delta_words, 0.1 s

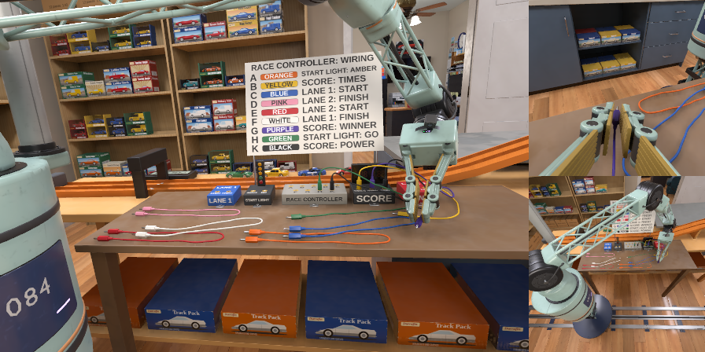R 310 253 613, -42 56 -71, -83 9 56, 11. Base. Camera 303, -2 25 97, 100 7 0

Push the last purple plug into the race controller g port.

R left 7 up 30 away 4 tipaway 5 cw 5 tipright 8 close 11 B500500500
